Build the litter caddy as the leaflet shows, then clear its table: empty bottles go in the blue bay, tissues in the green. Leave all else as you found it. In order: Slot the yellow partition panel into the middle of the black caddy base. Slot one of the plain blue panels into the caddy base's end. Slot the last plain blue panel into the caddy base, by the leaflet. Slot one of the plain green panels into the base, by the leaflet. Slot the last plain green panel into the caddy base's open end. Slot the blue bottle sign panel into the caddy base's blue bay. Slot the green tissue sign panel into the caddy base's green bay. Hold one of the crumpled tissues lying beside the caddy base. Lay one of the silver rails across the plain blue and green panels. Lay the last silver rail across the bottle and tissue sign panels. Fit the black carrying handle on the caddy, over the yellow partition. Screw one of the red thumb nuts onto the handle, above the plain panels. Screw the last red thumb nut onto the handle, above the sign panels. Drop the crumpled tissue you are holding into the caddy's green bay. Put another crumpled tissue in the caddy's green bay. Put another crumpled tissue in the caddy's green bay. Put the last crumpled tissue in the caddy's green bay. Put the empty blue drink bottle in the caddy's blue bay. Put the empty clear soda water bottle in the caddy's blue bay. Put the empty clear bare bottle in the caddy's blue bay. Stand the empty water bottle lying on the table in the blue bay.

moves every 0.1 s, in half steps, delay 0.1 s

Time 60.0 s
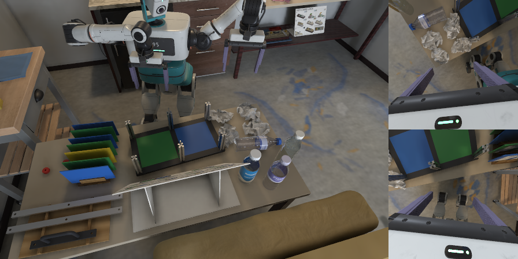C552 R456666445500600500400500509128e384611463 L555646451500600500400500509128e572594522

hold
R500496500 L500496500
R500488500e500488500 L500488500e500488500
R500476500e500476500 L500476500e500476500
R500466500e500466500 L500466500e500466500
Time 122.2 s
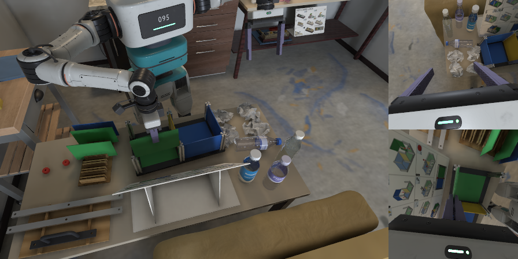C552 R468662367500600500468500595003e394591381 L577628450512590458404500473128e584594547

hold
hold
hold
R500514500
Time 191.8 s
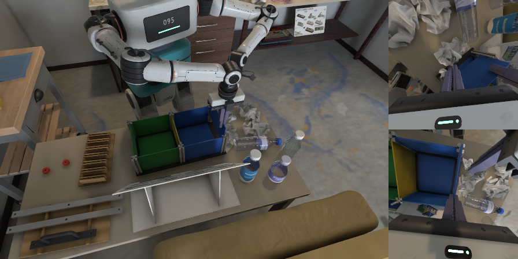C552 R534676397500600499596500528003e461595385 L539691423482587455495453412002e591615515

L504488488
L500500500500500500500
L501502502498498501500
hold
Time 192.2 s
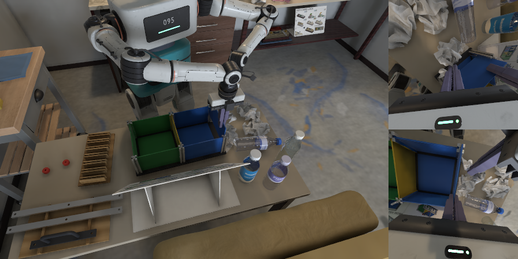C552 R534676397500600499596500528003e461595385 L539691422481587454494452412002e590616515

hold
hold
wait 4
L506508508500500500500
L508518518505500502500
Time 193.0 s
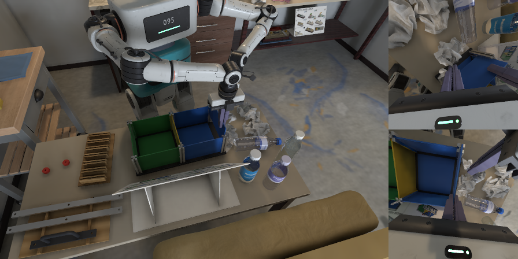C552 R534676397500600499596500528003e461595385 L539691422482586453495451413002e590616516

L511528526510502502500
L510534530513502501500
L510534530514502503500
L510532530512502502500
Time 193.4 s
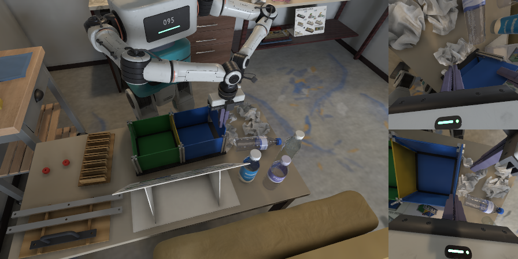C552 R534676397500600499596500528003e461595385 L541696427480589458495456410002e590616518

L514528529511502500500
L513524525510500498500
L514522523507500497500
L515520522507500497500
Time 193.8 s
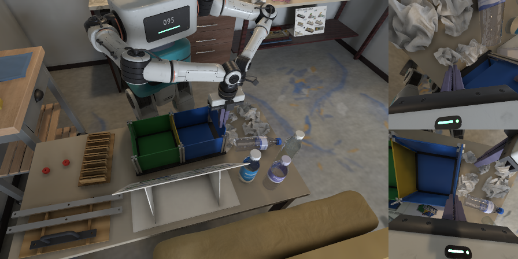C552 R534676397500600499596500528003e461595385 L544702433479592466494464407002e590617519

L515518520506500498500
L511514517505500496500
L508508508
L503502501
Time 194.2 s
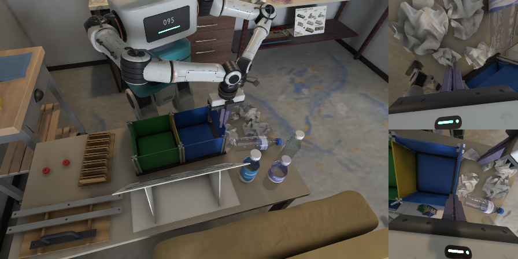C552 R534676397500600499596500528003e461595385 L546706437481593470493468406002e590617521

hold
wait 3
L503500501
L506500504
L510500504
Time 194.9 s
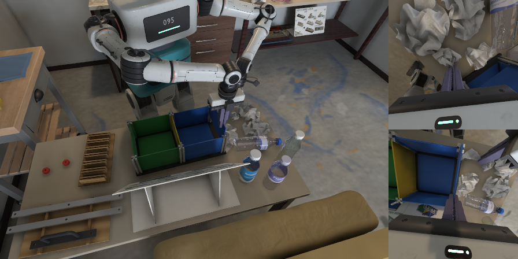C552 R534676397500600500596500528003e461595385 L547707438482594470493469405002e590617521

L512500504
L512500504
L512500504
L514500503
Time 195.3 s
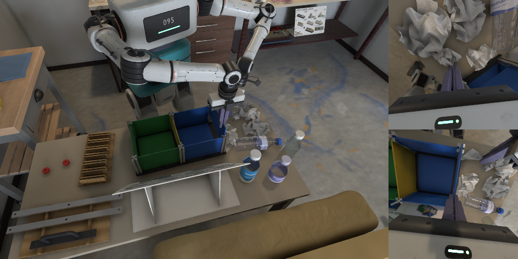C552 R534676397500600500596500528003e461595385 L549707438481594470493468405002e590617522

L517502504
L518502506
L519502505
L519500505
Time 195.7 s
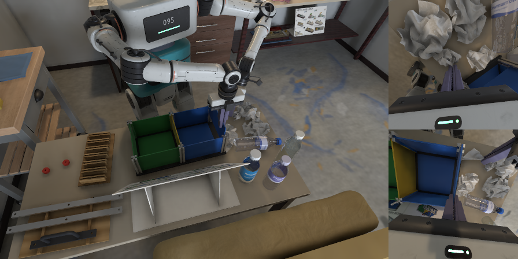C552 R534676397500600500596500528003e461595385 L550707439481593470493468405002e590616524

L520500507
L523502508
L525502507
L525502507
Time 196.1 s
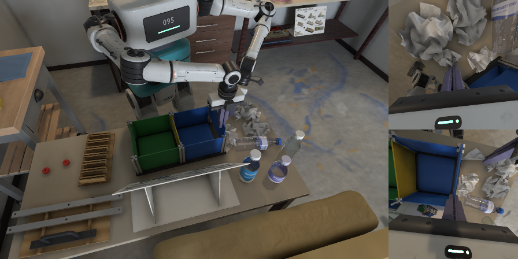C552 R533676397500600500596500528003e461595385 L552707439480593470493468406002e590616525

L524500505
L523502508
L523502508
L522502506
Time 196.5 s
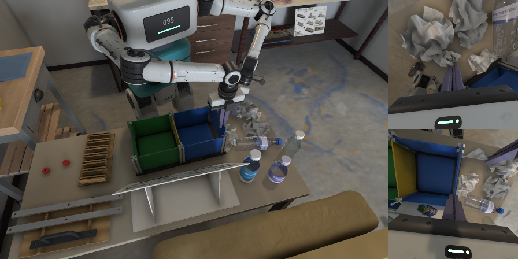C552 R534676397500600500596500528003e461595385 L554707440480593470493468405002e590615526

L524502505
L525502507
L525502507
L524502505
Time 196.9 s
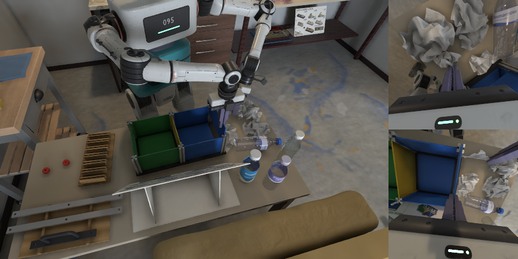C552 R533676397500600500596500528003e461595385 L556707441480593470493468406002e590615527

hold
hold
hold
hold
L502490506504498498500
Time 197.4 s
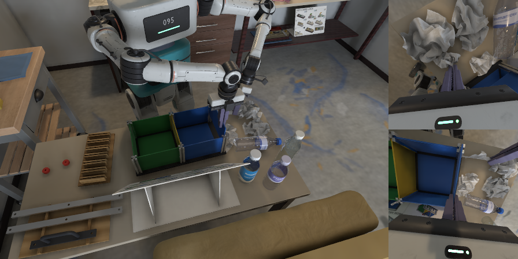C552 R533676397500600500596500528003e461595385 L557707441480593470493468405002e590615528

L490476508508500499500
L480468508511500500500
L468464507510500504500e505484485
L461462505509502505500
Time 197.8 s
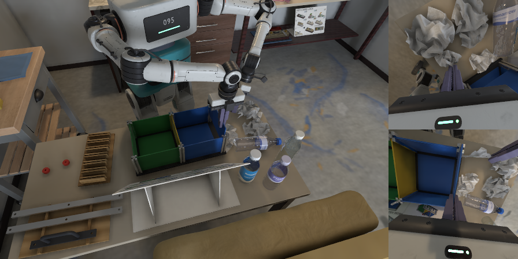C552 R534676397500600499596500528003e461595385 L555702442480595474494473404002e590613527

L461462505508502503500
L460464508507500501500
L460466508504500498500
L463466509503500497500
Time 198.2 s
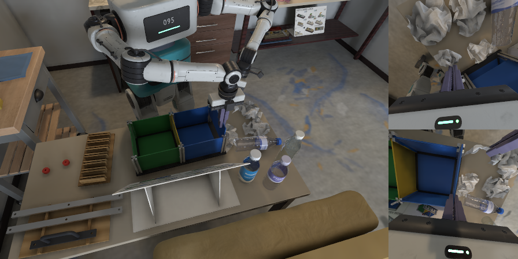C552 R534676397500600499596500528003e461595385 L546694444478595480494478403002e591611524

L463468509503500497500
L468472507504502498500
L474478506
L486488503502500499500
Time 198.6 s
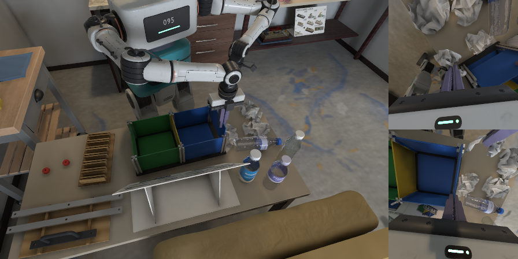C552 R534676397500600499596500528003e461595385 L538687446480596482493480402002e591609520

hold
hold
L500500500
hold
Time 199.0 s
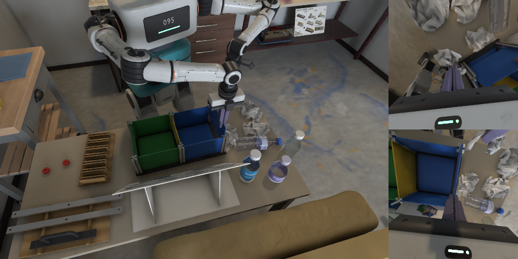C552 R534676397500600499596500528003e461595385 L537686446481597483493481402002e591609519

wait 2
L498498501
L498494501
L498490501
L496490502
L496490502
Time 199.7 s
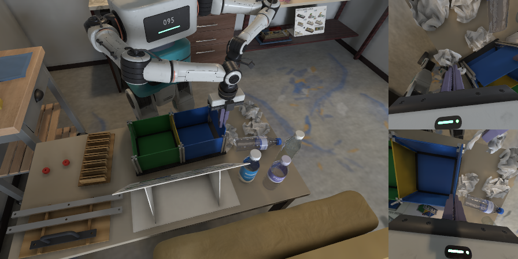C552 R534676397500600499596500528003e461595385 L536684446481597483493481402002e592608519

L496490500499500503500
L496490502
L496490502
L498490501
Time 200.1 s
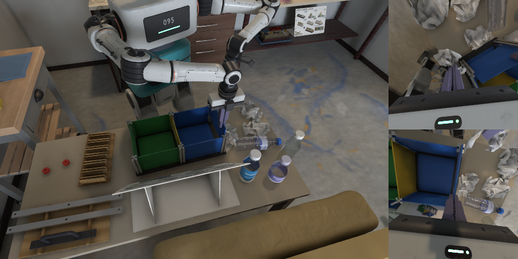C552 R534676397500600499596500528003e461595385 L535682447479596482493481402002e592608520

L498490501
L496490502
L496490500
L496490500
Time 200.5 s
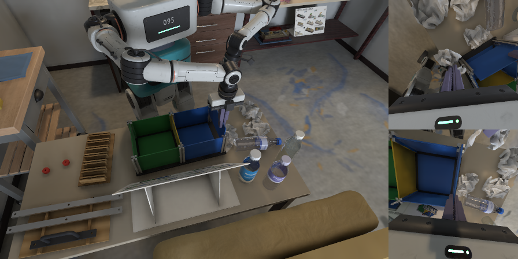C552 R534676397500600499596500528003e461595385 L535680447480596482493481402002e592607520

L496490502
L496488502
L496488502
L496490502
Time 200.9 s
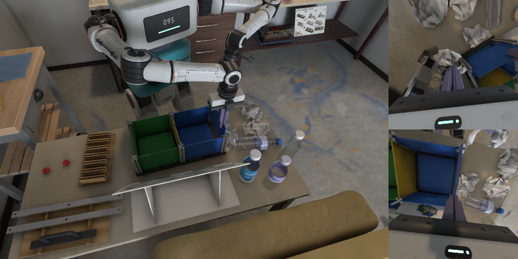C552 R534676397500600499596500528003e461595385 L534677447480596482493481402002e592606519

L496490502
L497490499
L496490500501502502500
L496490502
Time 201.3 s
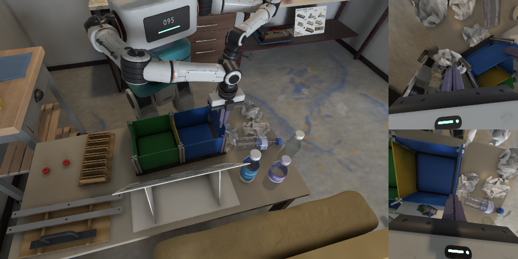C552 R534676397500600499596500528003e461595385 L533675447479596482493481402002e592605519

L498490501e500490500
L498490501e503486501
L496490500e503492501
L496490502
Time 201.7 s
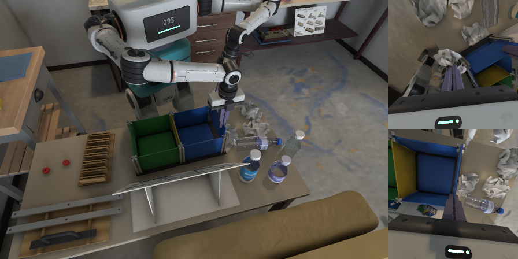C552 R534677397500600500596500528003e461595385 L532673447479596483492481402002e592603519

L496490502
L496492502498500501500
L496490502
L496490502
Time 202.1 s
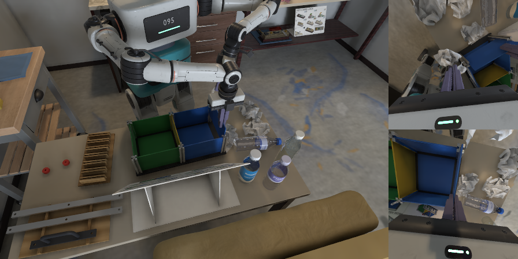C552 R534676397500600500596500528003e461595385 L532671447478596482492480402002e592603519

L497490499
L497492499
hold
hold
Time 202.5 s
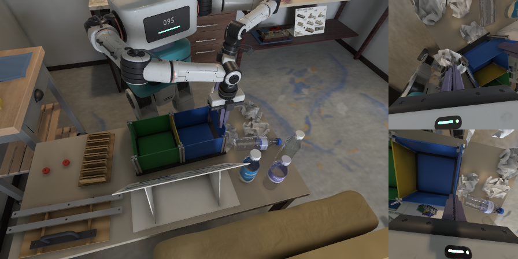C552 R534676397500600500596500528003e461595385 L531669447478596482493480402002e592602519

R500502500 L503500501
R500516500 L515490500504500498500
R500532500 L533480501507500495500
R500540500 L556466500509500490500
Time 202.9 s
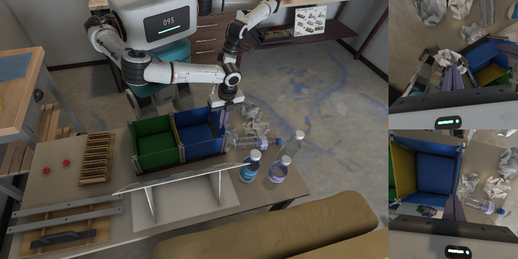C552 R534679397500600499596500528003e461596385 L533667447479596483492481402002e592602519

R500540500 L575452499509500485500
R500532500 L589444500513500484500
R500522500 L593442500515500483500
R500516500 L586444499515500483500
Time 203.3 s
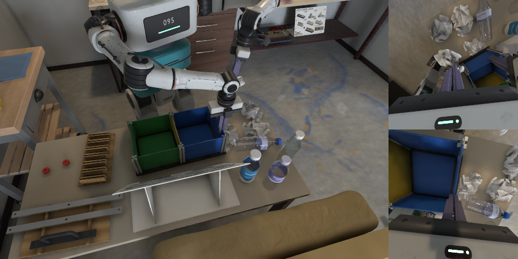C552 R534687397500600500596500528003e462600386 L550657448489599491491490401002e592597521

R500514500 L575452499511500485500e497472488
L555464501508500488500
L535478501506500493500
L517490499503500497500
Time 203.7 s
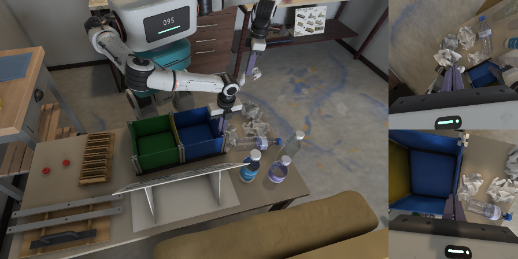C552 R534689397500600500596500528003e462602386 L564648448498600498490498400002e591592519

hold
hold
hold
hold
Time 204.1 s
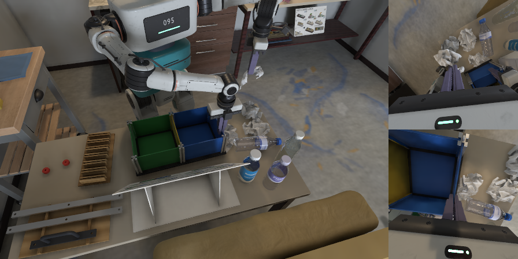C552 R534689397500600500596500528003e462602386 L566646448499600500490500400002e591591518

hold
R499502498500500500521
hold
hold
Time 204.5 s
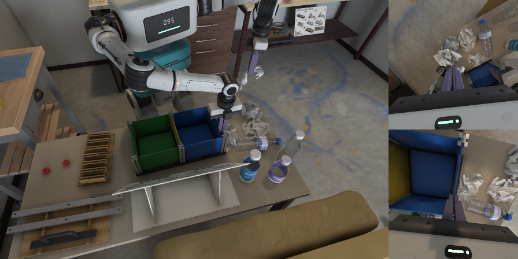C552 R534689397500600500596500528003e462602386 L566646448499600500490499400002e591591518

R500502500
hold
hold
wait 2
R500482500
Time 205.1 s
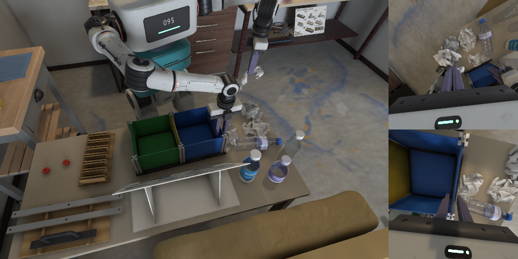C552 R534689397500600500596500528024e462602386 L566646448499600500490500400002e591591518

R500460500
R499434498
R495418498500498500514
R480420489501494502500
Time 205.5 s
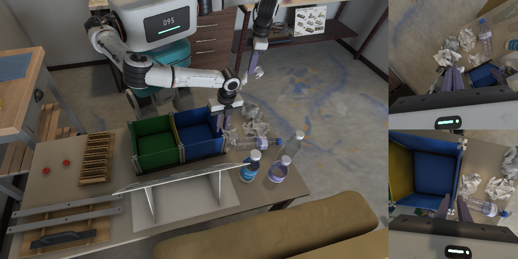C552 R534681397500600499596500528024e461597385 L566646448499600500490500400002e591591518

R461436479503490501500
R438462465505484502500
R418484454505478502500
R410496449505474502500
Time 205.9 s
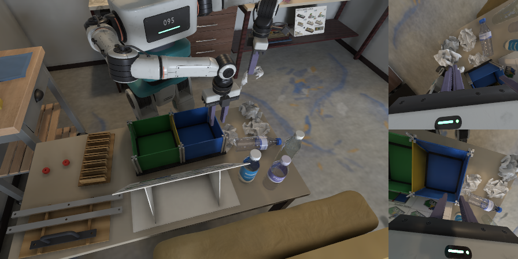C552 R525667393499600501594500535038e452590380 L566646448499600500490499400002e591591518

R407498448506472504500
R407500448506474504500
R407500448504474505500
R404500446504474505500e424498488
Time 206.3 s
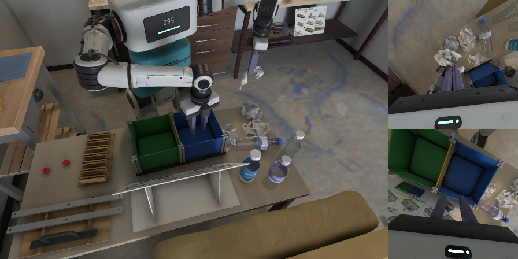C552 R505666381498600504585500553038e432590373 L566646448499600500490499400002e591591518

R406500446504474505500
R407500448504474505500
R405500448505474507500
R406498446505472507500
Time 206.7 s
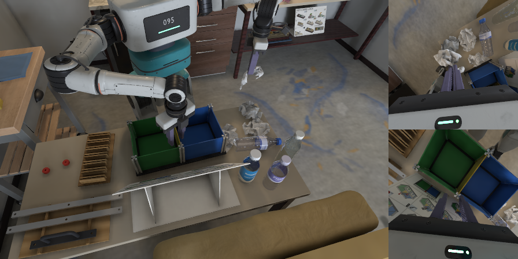C552 R484666369494600506572500569038e414591371 L566646448499600500490499400002e591591518

R406498446502472506500
R406500446502474506500
R406500446502474506500
R406500446502474506500e448496515
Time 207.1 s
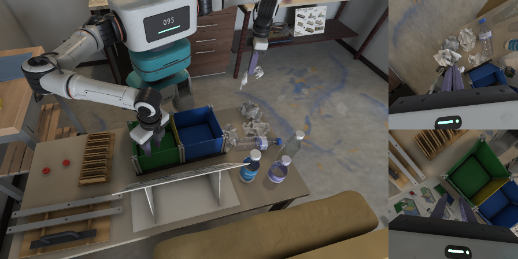C552 R463666357489599507556500583038e399592373 L566646448499600500490499400002e591591518

R406498446502474506500
R406498446503474507500
R406500446503472507500
R405500444502472506500
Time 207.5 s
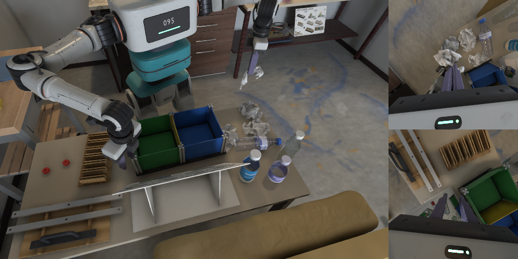C552 R443666345483598507539500592038e388593376 L566646448499600500490499400002e591591518

R406498446500474506500
R406498446500474506500
R407498443500472506500
R407500443500472506500
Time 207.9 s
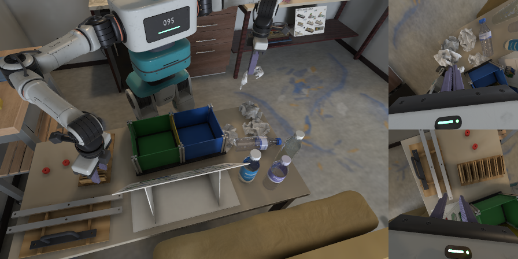C552 R422665332478598504519500598038e380595379 L566646448499600500490499400002e591591518

R405500444500474506500e482500509
R405500444499474507500e484498509
R408502445498472505500e484502509
R417516450498474505500e491504504
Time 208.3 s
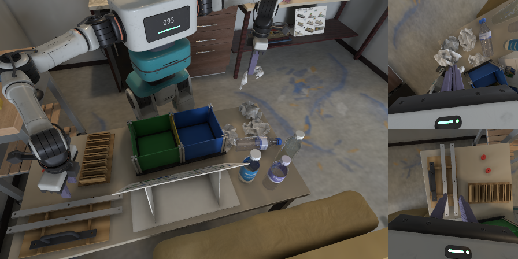C552 R401665320474596500499500600038e376595382 L566646448499600500490499400002e591591518

R427536454498480505500e499510498
R451564466500486504500
R471586482499490503500
R488594492
